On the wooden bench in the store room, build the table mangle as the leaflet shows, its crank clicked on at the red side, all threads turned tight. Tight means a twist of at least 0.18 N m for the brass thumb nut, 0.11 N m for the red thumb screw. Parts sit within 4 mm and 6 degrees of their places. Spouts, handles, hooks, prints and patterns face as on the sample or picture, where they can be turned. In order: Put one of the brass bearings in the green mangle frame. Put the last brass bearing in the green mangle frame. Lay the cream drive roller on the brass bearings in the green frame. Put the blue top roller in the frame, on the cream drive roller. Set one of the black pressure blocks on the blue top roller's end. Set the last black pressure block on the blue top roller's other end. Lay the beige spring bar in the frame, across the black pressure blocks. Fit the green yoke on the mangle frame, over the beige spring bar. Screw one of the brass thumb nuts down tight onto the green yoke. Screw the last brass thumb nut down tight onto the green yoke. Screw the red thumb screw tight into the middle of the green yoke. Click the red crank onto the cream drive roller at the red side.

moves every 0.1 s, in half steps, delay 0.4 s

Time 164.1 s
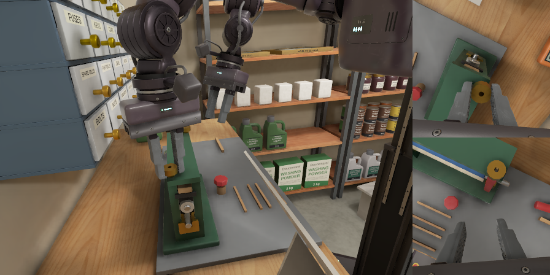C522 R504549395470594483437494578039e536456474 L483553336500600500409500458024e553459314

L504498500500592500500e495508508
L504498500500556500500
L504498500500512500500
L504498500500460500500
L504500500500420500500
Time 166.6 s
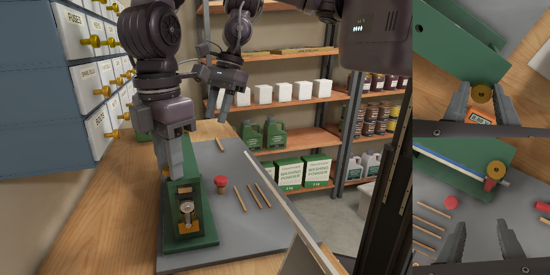C522 R504549395470594483437494578039e536456474 L483553336500600500565500424029e552467311

L504498500500500500496
hold
L504498500500500500496
L504498500500500500505
hold
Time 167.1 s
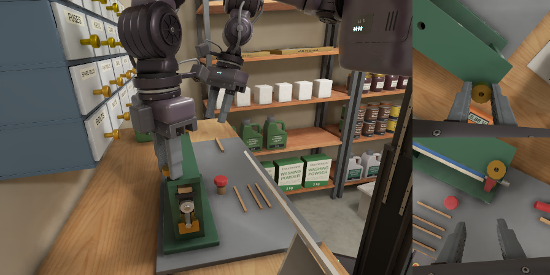C522 R504549395470594483437494578039e536456474 L483553336500600500566500425024e552467311

hold
L504496500
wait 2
L504496500500544500500
L504496500500586500500
L504496500500598500500
L504496500500600500500
L504496500500600500500e498480518
L504496500500600500500
L504496500498600500500
L504496500498600500500
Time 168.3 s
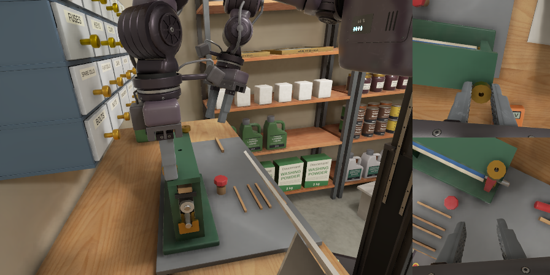C522 R504549395470594483437494578039e536456474 L483553336500600500501500400024e553464312

L504496500500600500500e497494514
L504496500500598500500e497502508
L506496501500598500500e495508506
L506496501500600500500e495510506
L506496501500600500500
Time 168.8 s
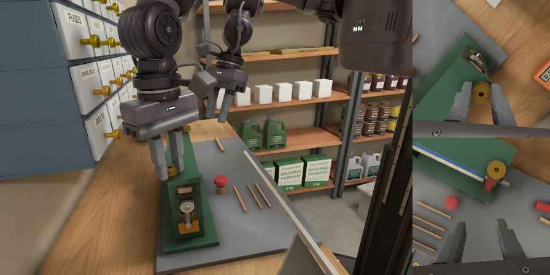C522 R504549395470594483437494578039e536456474 L483553336500600500424500435024e553459314

L506496501500600500510e497502510
L506496501500600500509e495508508
L506496501500592500500
L506496501500556500500
L504498500500512500500
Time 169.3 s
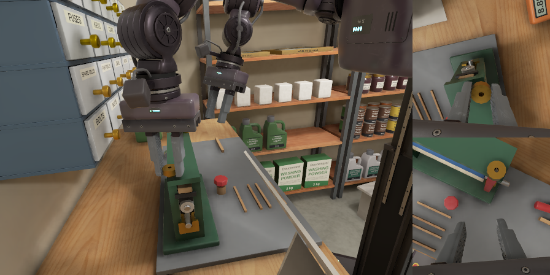C522 R504549395470594483437494578039e536456474 L483553336500600500406500534024e553459314

L502500500500460500500
L502500500500418500500
L502500498500402500500
L504500498500400500500
L506498501500400500500e494522501
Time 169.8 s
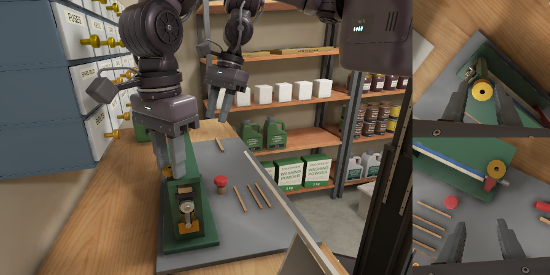C522 R505549395470594483437494578039e536456474 L484552336500600500425500566033e553458315

L504498500500402500500
L504498500500402500500e495506510
L504500500500400500500
L504498500500400500500e495502512
L504500498500400500500
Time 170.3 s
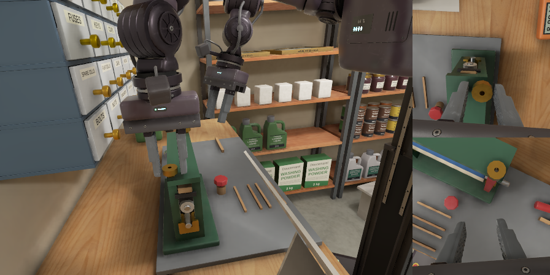C522 R504549395470594483437494578039e536456474 L484552336500600500402500479033e553464312

L504498500500402500500e495502512
L504498500500400500500e497500510
L504496500500400500500e497504508
L504500500500400500496
L504500500500400500500
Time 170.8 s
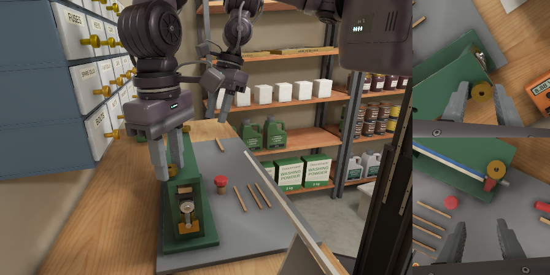C522 R504549395470594483437494578039e536456474 L484552336500600500470500405033e553465312

L504500498500408500496
L504498498500444502496
L504498500500482502500
L504498500500498500496
hold
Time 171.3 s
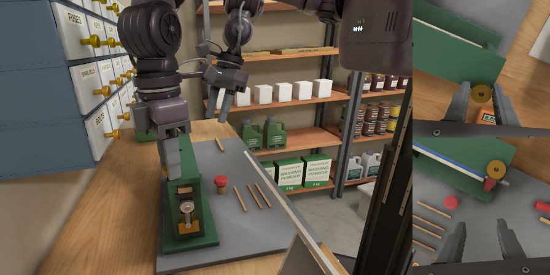C522 R504549395470594483437494578039e536456474 L484552336500600500553500415029e552467312

L504498500500500500496
L504498500500500500505
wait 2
L504498500500542500500e499484512
L504498500500586500500e498468520
L504498500500600500500
L504498500500598500500
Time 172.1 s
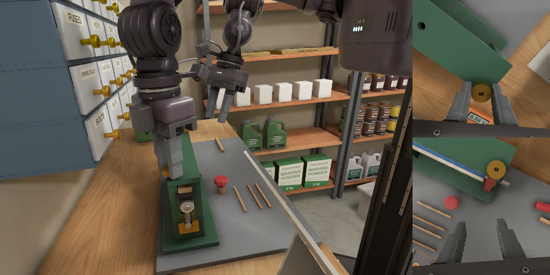C522 R504549395470594483437494578039e536456474 L483552336500600500566500425025e552469311

L504498500500598500500
L504498500500600500500
L504498500500600500500
L504498500500600500500
L506498501498600500500e497500510
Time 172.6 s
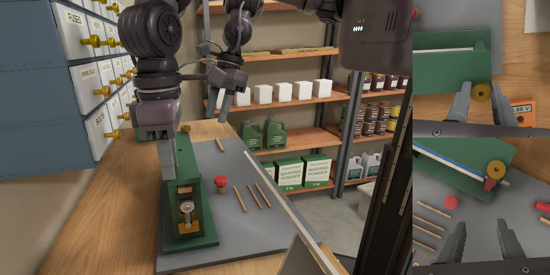C522 R504549395470594483437494578039e536456474 L483552336500600500492500400025e553462312

L506498501498600500500e495508508
L506498501500600500500e495506508
L506498501500598500500e495506510
L506498501500598500500e495506510
L506498501500600500510e495506508
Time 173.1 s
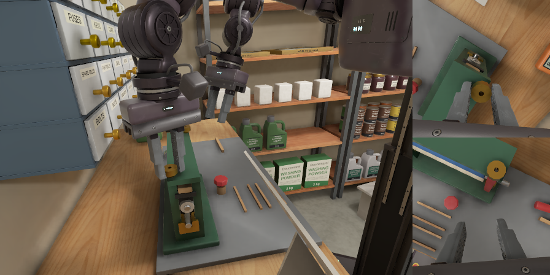C522 R504549395470594483437494578039e536456474 L483552336500600500409500459025e553459314

L506498501500600500507e493510507
L506498501500592500500
L506498501500556500500
L506498501500512500500
L504496500500460500500
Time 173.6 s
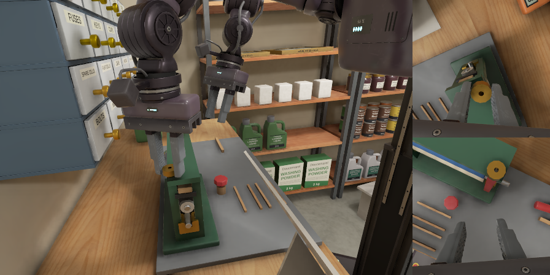C522 R504549395470594483437494578039e536456474 L483552336500600500410500543025e553459314

L502498498500418500500
L502500498500402500500
L502500498500400500500
L504500500500402500500e494522503
L506498501500402500500e495512506
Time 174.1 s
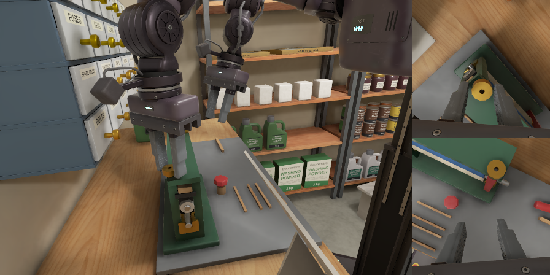C522 R504549395470594483437494578039e536456474 L484552336500600500411500545032e553460313

L504498500500400500500e495504512
L504498500500400500500
L502498500500400500500e495506510
L504500500500400500500e497500510
L504498500500400500500e497504508
